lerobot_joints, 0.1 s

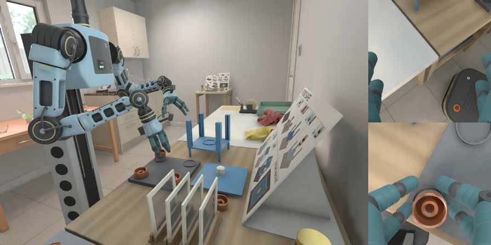R joints -18 10 -14 128 1 -90 101, 370 -181 53, 32 3 -95, 10 -100 0, 17, tips 19 -19 129, 19 14 128, -19 28 131, -19 -27 131. L joints -9 40 -8 123 -112 68 -127, 405 146 130, 28 -65 -71, -89 -46 7, 112, tips 19 66 131, 19 -66 131, -19 -66 131, -19 66 131. Torso joints 771. Base. Camera 473 -875 349, -2 96 -26, 100 1 -6
{"right_j1.pos": -17.9, "right_j2.pos": 9.6, "right_j3.pos": -13.6, "right_j4.pos": 128.0, "right_j5.pos": 1.0, "right_j6.pos": -89.6, "right_j7.pos": 101.2, "right_grip.pos": 15, "right_thumb_x.pos": 18.6, "right_thumb_y.pos": -19.0, "right_thumb_z.pos": 128.9, "right_index_x.pos": 18.6, "right_index_y.pos": 14.1, "right_index_z.pos": 127.8, "right_middle_x.pos": -18.6, "right_middle_y.pos": 27.6, "right_middle_z.pos": 130.7, "right_ring_x.pos": -18.6, "right_ring_y.pos": -27.3, "right_ring_z.pos": 130.9, "left_j1.pos": -9.0, "left_j2.pos": 40.0, "left_j3.pos": -8.1, "left_j4.pos": 123.0, "left_j5.pos": -112.1, "left_j6.pos": 67.5, "left_j7.pos": -127.2, "left_grip.pos": 100, "left_thumb_x.pos": 18.6, "left_thumb_y.pos": 66.1, "left_thumb_z.pos": 131.0, "left_index_x.pos": 18.6, "left_index_y.pos": -66.1, "left_index_z.pos": 131.0, "left_middle_x.pos": -18.6, "left_middle_y.pos": -66.1, "left_middle_z.pos": 131.0, "left_ring_x.pos": -18.6, "left_ring_y.pos": 66.1, "left_ring_z.pos": 131.0, "t1.pos": 771.4, "forward.pos": 0.0, "left.pos": 0.0, "turn_left.pos": 0.0}

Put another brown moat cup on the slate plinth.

{"right_j1.pos": -18.1, "right_j2.pos": 9.6, "right_j3.pos": -13.7, "right_j4.pos": 127.6, "right_j5.pos": 1.0, "right_j6.pos": -88.8, "right_j7.pos": 101.1, "right_grip.pos": 15, "right_thumb_x.pos": 18.6, "right_thumb_y.pos": -19.5, "right_thumb_z.pos": 129.3, "right_index_x.pos": 18.6, "right_index_y.pos": 13.8, "right_index_z.pos": 127.6, "right_middle_x.pos": -18.6, "right_middle_y.pos": 14.6, "right_middle_z.pos": 127.3, "right_ring_x.pos": -18.6, "right_ring_y.pos": -14.1, "right_ring_z.pos": 127.4, "left_j1.pos": -8.9, "left_j2.pos": 40.0, "left_j3.pos": -8.2, "left_j4.pos": 122.9, "left_j5.pos": -112.1, "left_j6.pos": 67.5, "left_j7.pos": -127.2, "left_grip.pos": 100, "left_thumb_x.pos": 18.6, "left_thumb_y.pos": 66.1, "left_thumb_z.pos": 131.0, "left_index_x.pos": 18.6, "left_index_y.pos": -66.2, "left_index_z.pos": 131.0, "left_middle_x.pos": -18.6, "left_middle_y.pos": -66.2, "left_middle_z.pos": 131.0, "left_ring_x.pos": -18.6, "left_ring_y.pos": 66.2, "left_ring_z.pos": 131.0, "t1.pos": 771.4, "forward.pos": 0.0, "left.pos": 0.0, "turn_left.pos": 0.0}
